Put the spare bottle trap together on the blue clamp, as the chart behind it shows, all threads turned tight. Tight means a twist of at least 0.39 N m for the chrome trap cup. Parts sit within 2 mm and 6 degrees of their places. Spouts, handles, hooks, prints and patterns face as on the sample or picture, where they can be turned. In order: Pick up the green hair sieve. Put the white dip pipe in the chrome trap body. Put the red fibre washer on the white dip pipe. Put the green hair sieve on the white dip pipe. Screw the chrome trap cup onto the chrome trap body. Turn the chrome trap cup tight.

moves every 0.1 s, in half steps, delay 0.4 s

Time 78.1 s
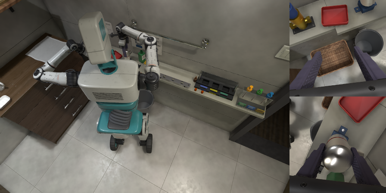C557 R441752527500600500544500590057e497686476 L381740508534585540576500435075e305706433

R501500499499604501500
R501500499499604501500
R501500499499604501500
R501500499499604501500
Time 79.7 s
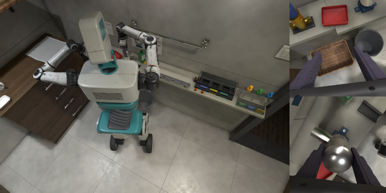C557 R441753526500600500486500401057e497685476 L381740508534585540576500435075e305706433

hold
R501500499500506500525
hold
hold
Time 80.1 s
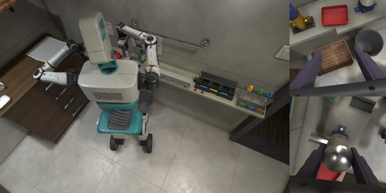C557 R441753527500600500470500405057e497685476 L381740508534585540576500435075e305706433

hold
R501496501
R511486497503500500500
R526476492507500496500
R547472479514498492500
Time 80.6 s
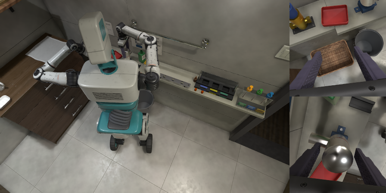C557 R441753526500600500468500405082e497685476 L381740508534585540576500435075e305706433

R563470467517494489500
R561464460519486490500
R544462457514476492500
R516468456510468493500
